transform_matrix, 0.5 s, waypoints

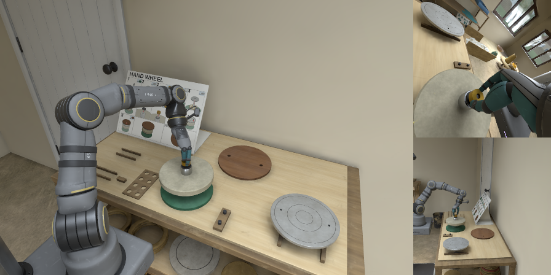R 419 -80 153, 0 -1 -100, -77 -64 1, 14, tips 14 21 105, 13 56 105, 5 37 53. Base. Camera -189 -417 701, 77 33 -55, 41 -91 2
matrix: 0.638 -0.770 -0.004 0.419 -0.770 -0.638 -0.007 -0.080 0.003 0.007 -1.000 0.153; gripper: 0.014; thumb: 0.014 0.021 0.105; index: 0.013 0.056 0.105; middle: 0.005 0.037 0.053
base: 0.000 0.000 0.000

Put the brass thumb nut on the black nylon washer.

matrix: 0.642 -0.767 -0.005 0.419 -0.767 -0.642 -0.006 -0.081 0.002 0.008 -1.000 0.154; gripper: 0.051; thumb: 0.013 -0.001 0.106; index: 0.014 0.080 0.107; middle: 0.003 0.063 0.100
base: 0.000 0.001 0.000
